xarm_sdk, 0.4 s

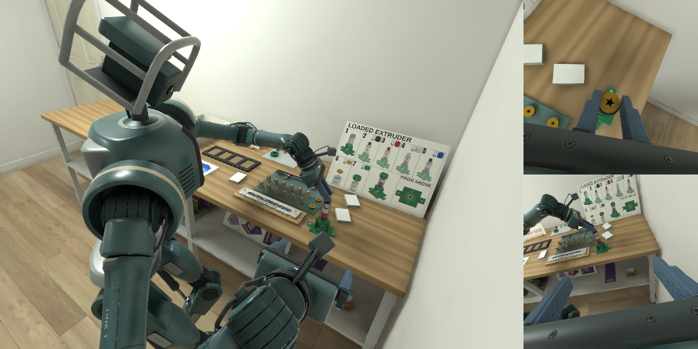R 370 -353 1130, 54 73 -41, 78 -62 -6, 110. L 571 72 958, 53 -27 -80, -45 -89 -1, 27. Base. Camera 219 -679 1510, 14 84 -52, 99 -13 4
right.set_servo_cartesian([369.7, -352.9, 1129.6, -171.0, -65.4, 43.5])
right.set_gripper_position(850)
left.set_servo_cartesian([571.5, 71.7, 957.8, -179.5, -36.6, -27.3])
left.set_gripper_position(205)
base.move(0.0, 0.0, 0.0)

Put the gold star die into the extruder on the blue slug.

right.set_servo_cartesian([369.9, -353.0, 1129.3, -171.0, -65.4, 43.5])
left.set_servo_cartesian([570.9, 71.4, 952.4, -179.5, -36.8, -27.3])
left.set_gripper_position(183)
base.move(-0.3, 0.0, 0.0)
